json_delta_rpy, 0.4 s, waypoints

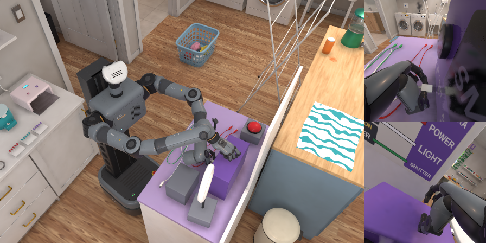R 733 127 1087, 24 10 -96, 97 7 25, 15, tips 17 24 108, 26 69 109, 6 44 75, -13 40 67. L 627 159 880, 55 23 -80, 54 -83 13, 3, tips 13 -30 107, 25 -55 110, 6 -45 63, -13 -38 59. Base. Camera 1092 -681 2421, -40 48 -78, 76 65 1

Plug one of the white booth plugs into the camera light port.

{"right": {"position": {"x": 1.0, "y": 1.3, "z": -26.1}, "thumb": {"thumb_x": -0.1, "thumb_y": 0.0, "thumb_z": 0.0}, "index": {"index_x": -0.1, "index_y": 0.1, "index_z": 0.1}, "middle": {"middle_x": 0.0, "middle_y": 0.0, "middle_z": 0.3}, "ring": {"ring_x": 0.0, "ring_y": 0.0, "ring_z": 0.4}}, "left": {"position": {"x": 1.3, "y": -0.7, "z": -0.6}, "rotation": {"roll": -2.8, "pitch": -2.5, "yaw": 0.9}, "grip": 0.00, "thumb": {"thumb_x": 7.7, "thumb_y": -20.8, "thumb_z": -11.5}, "index": {"index_x": -2.0, "index_y": 23.8, "index_z": -19.6}, "middle": {"middle_x": 0.0, "middle_y": -0.1, "middle_z": 0.0}, "ring": {"ring_x": -0.4, "ring_y": 0.1, "ring_z": 0.0}}}
